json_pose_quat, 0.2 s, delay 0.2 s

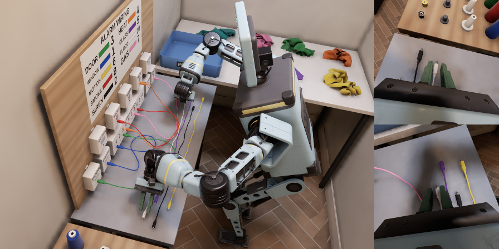R 475 -204 848, 0 -64 -77, -100 -1 1, 19. L 472 536 848, 0 65 -76, 100 0 0, 20. Base. Camera 248 1186 1975, 11 -72 -69, -97 -22 9
{"right": {"position": [0.475, -0.204, 0.848], "rotation": [0.243, 0.668, -0.660, 0.242], "gripper": 0.019}, "left": {"position": [0.472, 0.536, 0.848], "rotation": [0.244, -0.663, -0.663, -0.246], "gripper": 0.020}, "base": [0.000, 0.000, 0.000]}

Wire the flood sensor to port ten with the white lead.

{"right": {"position": [0.475, -0.203, 0.817], "rotation": [0.240, 0.676, -0.652, 0.245]}, "left": {"position": [0.474, 0.534, 0.818], "rotation": [0.242, -0.661, -0.667, -0.244]}}
